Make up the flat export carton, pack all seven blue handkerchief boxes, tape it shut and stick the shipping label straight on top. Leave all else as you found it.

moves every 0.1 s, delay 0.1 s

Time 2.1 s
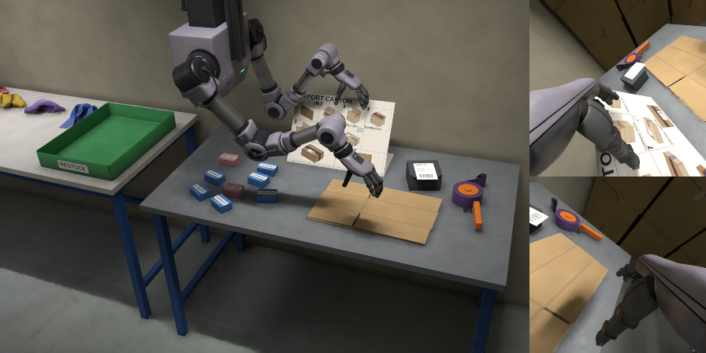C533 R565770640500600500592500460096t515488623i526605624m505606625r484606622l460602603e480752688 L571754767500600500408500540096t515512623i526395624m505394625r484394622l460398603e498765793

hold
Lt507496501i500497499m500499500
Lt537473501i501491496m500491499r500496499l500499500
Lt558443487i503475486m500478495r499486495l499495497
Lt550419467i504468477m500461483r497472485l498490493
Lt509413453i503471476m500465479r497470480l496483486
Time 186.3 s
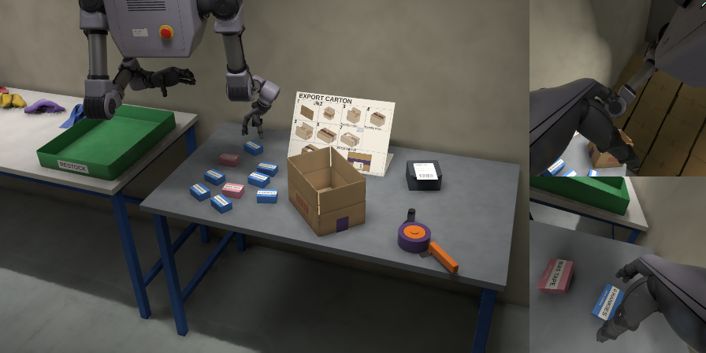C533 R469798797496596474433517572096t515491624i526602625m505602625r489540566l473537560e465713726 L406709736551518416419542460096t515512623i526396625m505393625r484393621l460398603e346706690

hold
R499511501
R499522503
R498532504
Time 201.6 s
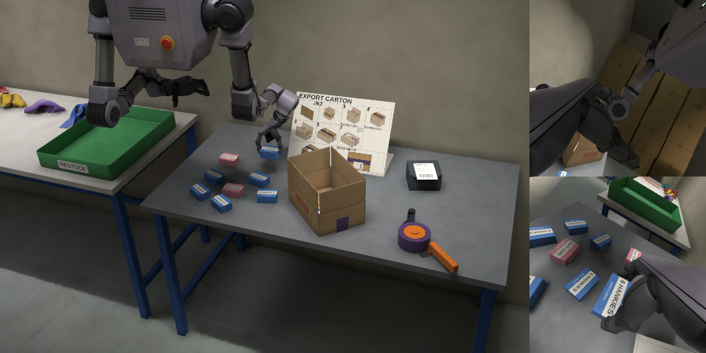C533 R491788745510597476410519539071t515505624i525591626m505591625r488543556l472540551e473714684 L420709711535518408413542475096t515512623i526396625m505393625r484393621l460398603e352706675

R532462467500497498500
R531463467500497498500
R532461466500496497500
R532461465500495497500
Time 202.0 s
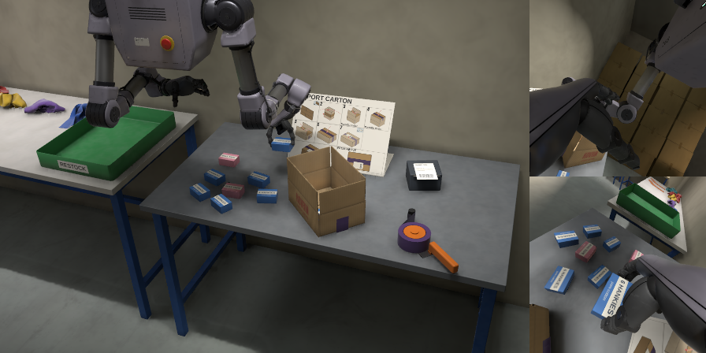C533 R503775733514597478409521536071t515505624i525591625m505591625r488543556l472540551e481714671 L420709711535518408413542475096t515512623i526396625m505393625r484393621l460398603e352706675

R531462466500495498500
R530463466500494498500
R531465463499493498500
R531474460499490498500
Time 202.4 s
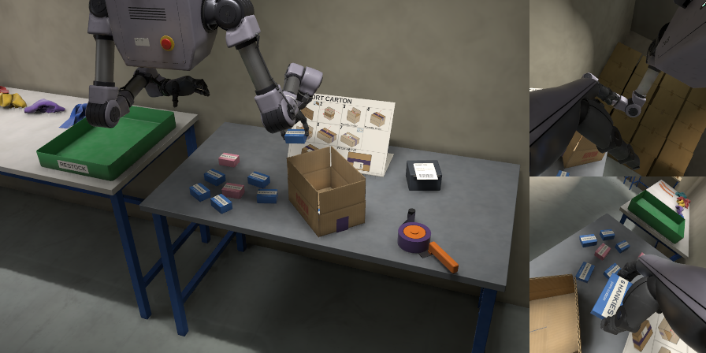C533 R516759720520596480407525528071t515505624i525591625m505591625r488543556l472540551e499707653 L420709710535518408413542475096t515512623i526396625m505393625r484393621l460398603e352706675

R533483456499487498500
R531494453499483499500
R528501451499479501500
R521506451498475503500
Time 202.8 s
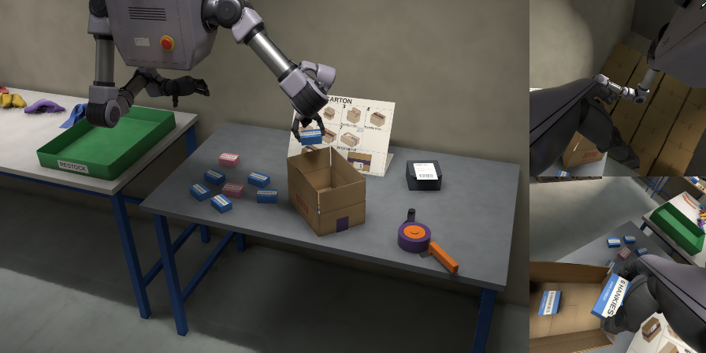C533 R529753702526595484404527508071t515505624i525591625m505591625r488543556l472540551e523685636 L420709710535518408413542475096t515512623i526396625m505393625r484393621l460398603e352706675

R514507453496472504500
R506515459495472505500
R499525469495477506500
R496537481496485505500
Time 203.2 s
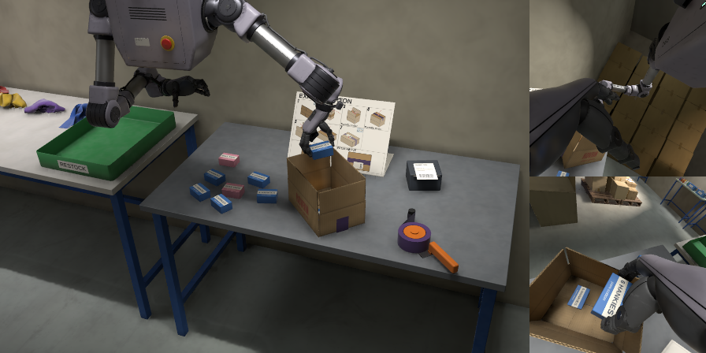C533 R535758684525596489407521471071t515505624i525591625m505591625r488543556l472540551e531672630 L420710710535518408413542475096t515512623i526396625m505393625r484393621l460398603e352706675

R497546490498492502500
R498551498499497500500
R498552501
R498553502
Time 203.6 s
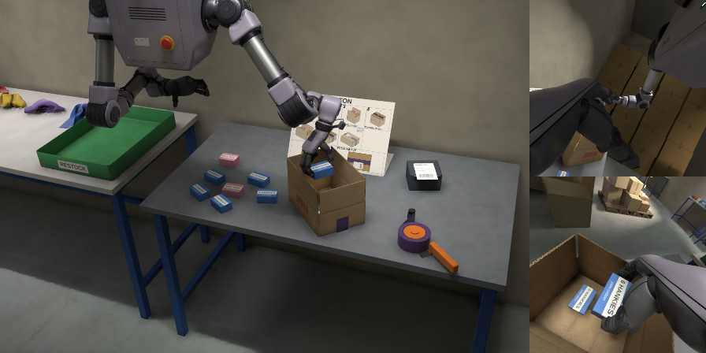C533 R534777680523597489410517460071t515505624i525591625m505591625r488543556l472540551e513691633 L420709710535518408413542475096t515512623i526396625m505393625r484393621l460398603e352706675

R498552502
R498552501
R498551501
R500543498
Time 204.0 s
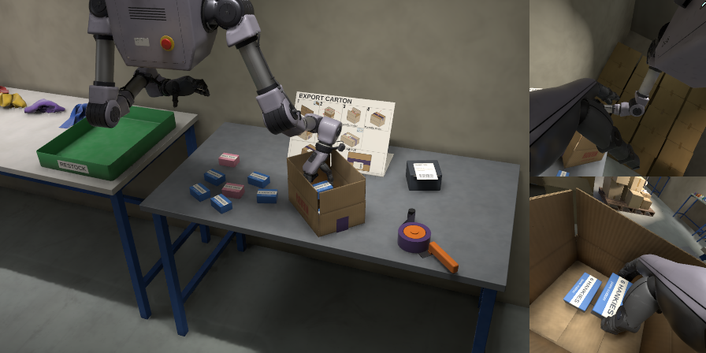C533 R534798679523597489410517460071t515505624i525591625m505591625r488543556l472540551e501704646 L420709710535518408413542475096t515512623i526396625m505393625r484393621l460398603e352706675

R502533493
R505519486
R507509480
R508504478500500500500
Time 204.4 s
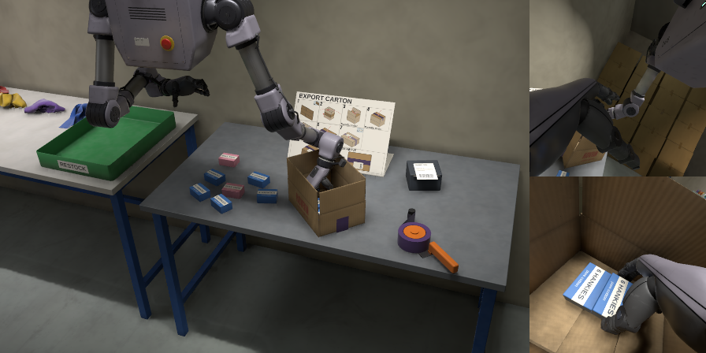C533 R535810675523597489410517460071t515505624i525591625m505591625r488543556l472540551e499708656 L420709711535518408413542475096t515512623i526396625m505393625r484393621l460398603e352706675

R508503477
R506504483
R505504486t502515500i499492501m500492500
R504503492t501506500i500497500m500497500
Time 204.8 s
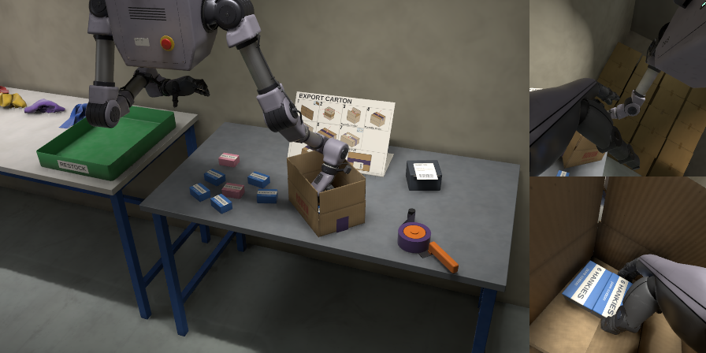C533 R538812667523597489410517460071t515505624i525591625m505591625r488543556l472540551e501706654 L420710710535518408413542475096t515512623i526396625m505393625r484393621l460398603e352706675

R502502496t500499500i500501500m500501500
hold
R500500500
R500495500t499500500i500501500m500501500
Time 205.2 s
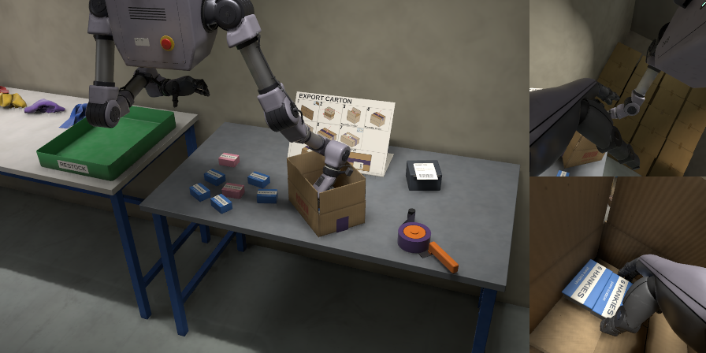C533 R539812665523597489410517460075t515503624i525593625m505593625r488543556l472540551e502706654 L420709710535518408413542475096t515512623i526396625m505393625r484393621l460398603e352706675

R500489499t500498500i500502500m500503500
R500478499t500493500i501506500m500506500r500499502l500499502
R501468499t500496500i500501500m500501500r500498504l500499504
R501456500t500496500i500503500m500503500r500498506l500499505
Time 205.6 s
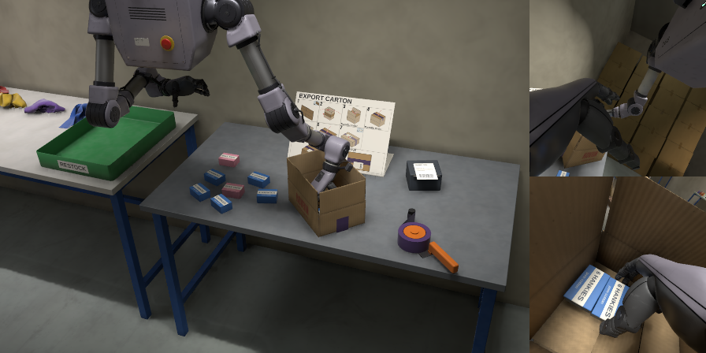C533 R539806665523597489410517460084t515498624i525597625m505597626r488542557l472539552e502704648 L420709710535518408413542475096t515512623i526396625m505393625r484393621l460398603e352706675

R501448500t500496500i500505500m500505500r500498506l500499505
R501443499t500494500i500504500m500507500r500499505l500499504
R501441499i500503500m500504500
R501442499m500501500r500500502
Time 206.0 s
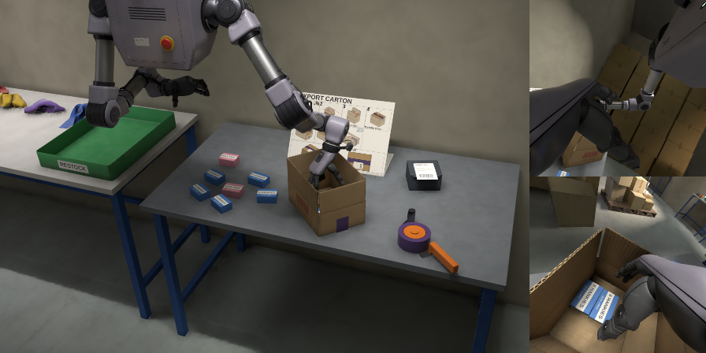C533 R540782665524596489410518460096t515491624i526602625m505603626r489540565l473538559e514687628 L420710710535518408413542475096t515512623i526396625m505393625r484393621l460398603e352706675

R501443500l500500501
R500454500i500499500
R500467501
R499483501
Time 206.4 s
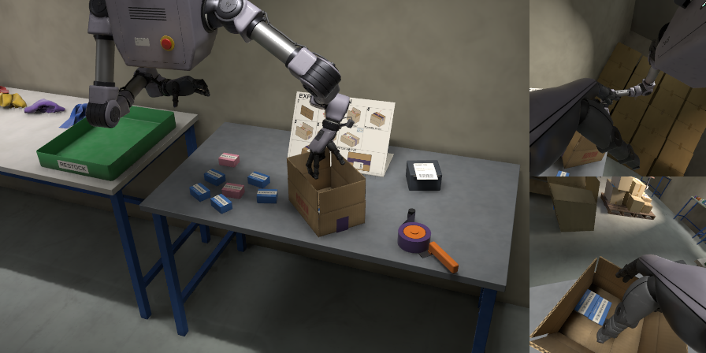C533 R540764665524596489410518460096t515491624i526602626m505603626r489540566l473538560e531665624 L420709710535518408413542475096t515512623i526396625m505393625r484393621l460398603e352706675

hold
hold
R500500500
hold
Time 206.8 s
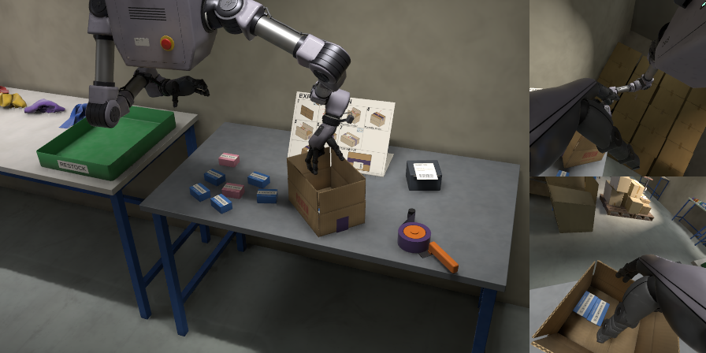C533 R539761665523597489410517460096t515491624i526602625m505603626r489540566l473538560e538655628 L420710710535518408413542475096t515512623i526396625m505393625r484393621l460398603e352706675

hold
R500498506501504498500
R501495515502508495500
R503490529504515492500
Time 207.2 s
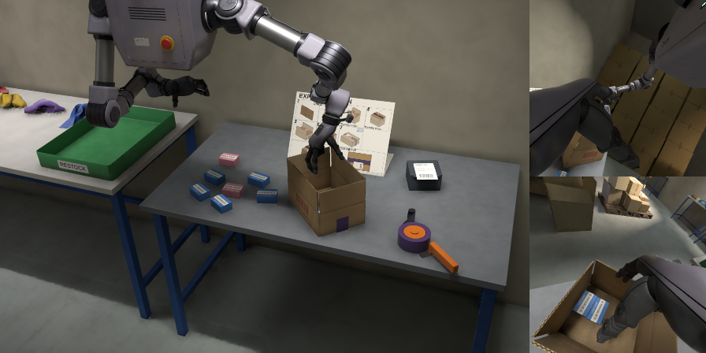C533 R539761667525596489409519463096t515491624i526602625m505603626r489540566l473538560e539654628 L420709710535518408413542475096t515512623i526396625m505393625r484393621l460398603e352706675

R503487541506522489500
R502484551507527488500
R500483556508529488500
R499483558509530490500
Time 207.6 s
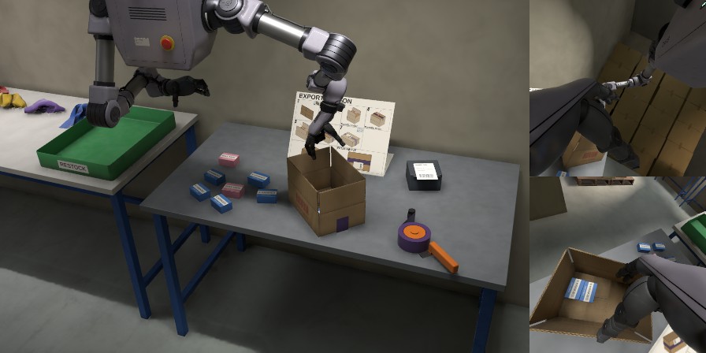C533 R540755684535593487406535495096t515491624i526602625m505603626r489540566l473538560e543650633 L420709710535518408413542475096t515512623i526396625m505393625r484393621l460398603e352706675

R499483559510531491500
R498484558510531493500
R497484557511530495500
R496484558511529497500
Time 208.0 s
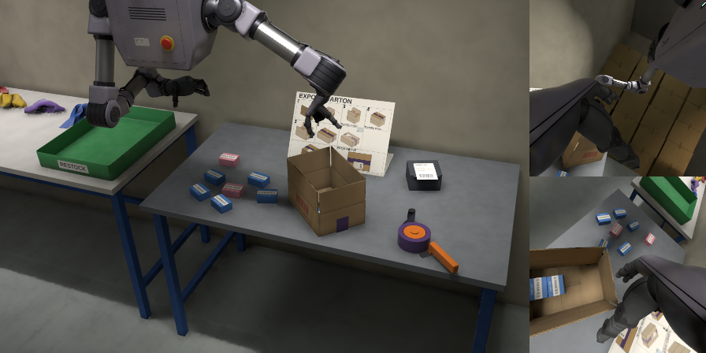C533 R539747710538591482421542544096t515491624i526602625m505603626r489540566l473538560e533672634 L420710710535518408413542475096t515512623i526396625m505393625r484393621l460398603e352706675

R496483558511529498500
R494483558511529499500
R493482557512529501500
R492483556512528503500
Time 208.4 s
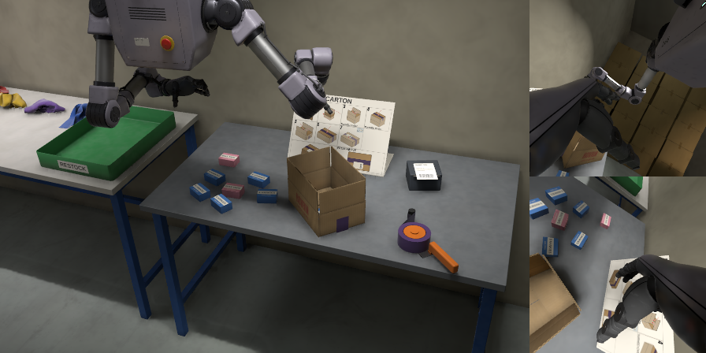C533 R536740734530594482447532578096t515491624i526602625m505603626r489540566l473538560e519694647 L420709710535518408413542475096t515512623i526396625m505393625r484393621l460398603e352706675

R492483555512527504500
R490484554512527505500
R488485552513526506500
R483493543510521507500
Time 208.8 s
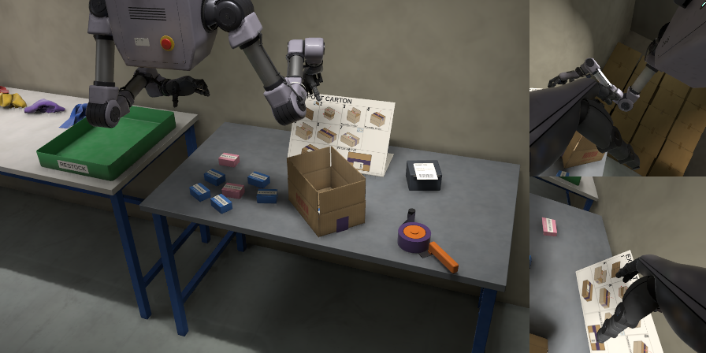C533 R532734754518598488476517596096t515491624i526602625m505603626r489540566l473538560e508705662 L420709710535518408413542475096t515512623i526396625m505393625r484393621l460398603e352706675

R480503529506512506500
R476519509501501504500
R473532491497491502500
R473540477494485501500
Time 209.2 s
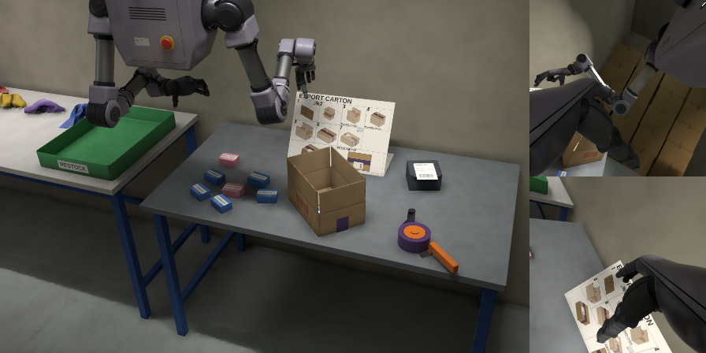C533 R522739762510599491484510598096t515491624i526602625m505603626r489540566l473538560e491712673 L420709711535518408413542475096t515512623i526396625m505393625r484393621l460398603e352706675

R472543471493482500500
R472541469494482500500
R472540467494483501500
R472540466495484502500
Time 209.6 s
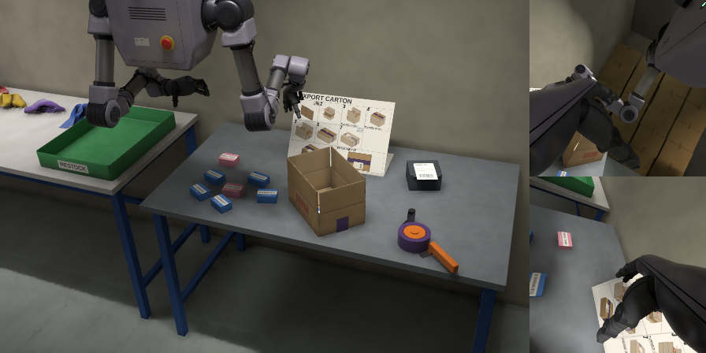C533 R512754751512598486464518591096t515491624i526602625m505603626r489540566l473538560e483713667 L420709710535518408413542475096t515512623i526396625m505393625r484393621l460398603e352706675

R471540466495484503500
R471538466496484503500
R470538465497484503500
R470537464498485503500
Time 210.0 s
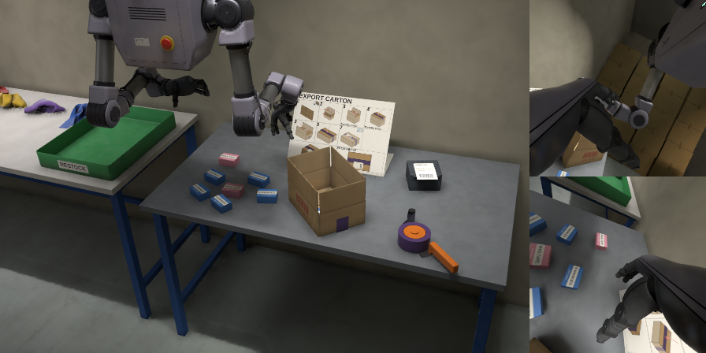C533 R500770736513598482443522579096t515491624i526602625m505603626r489540566l473538560e475713658 L420709710535518408413542475096t515512623i526396625m505393625r484393621l460398603e352706675

R469537464498486503500
R470535465498487503500
R469535464499487504500
R470532465499488504500
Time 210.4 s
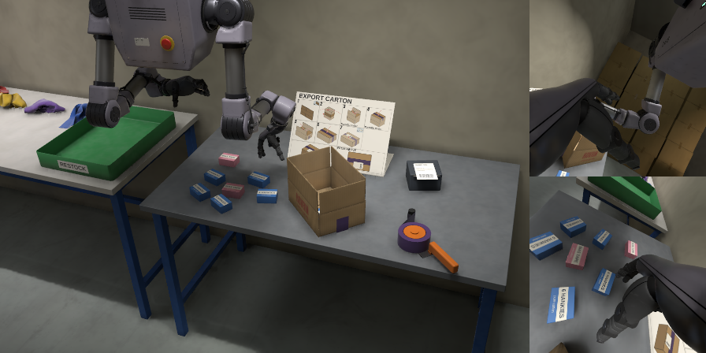C533 R488786721512598482427521566096t515491624i526602625m505603626r489540566l473538560e466711650 L420709710535518408413542475096t515512623i526396625m505393625r484393621l460398603e352706675

R472530467499489504500
R478523476500492503500
R486516483500495502500
R493508491500497501500
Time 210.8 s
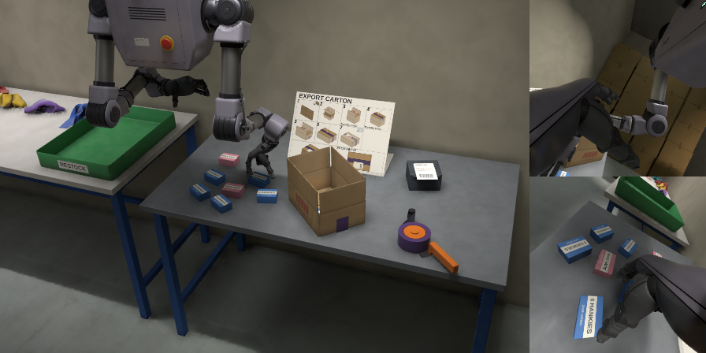C533 R477797708510598483418517554096t515491624i526602625m505603626r489540566l473538560e460709645 L420709710535518408413542475096t515512623i526396625m505393625r484393621l460398603e352706675

hold
hold
hold
B501502499
B503510497
